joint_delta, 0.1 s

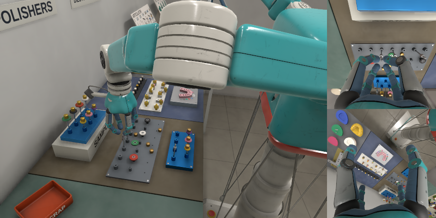R joints 113 73 -75 115 123 -97 -21, 355 -223 1182, 0 0 -100, 0 100 0, 126, tips 0 -73 123, 72 0 123, 0 72 123, -72 0 123. L joints 97 50 -102 86 -73 67 10, 523 221 940, 1 0 -100, 78 -63 0, 15, tips 0 14 123, 14 0 123, 0 -14 124, -14 0 124. Torso joints 453. Camera 293 676 1341, 20 -81 -55, -96 -26 4

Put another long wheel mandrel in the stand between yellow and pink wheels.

L493497498499495493501501t500500500i500500500m500500500r500500500
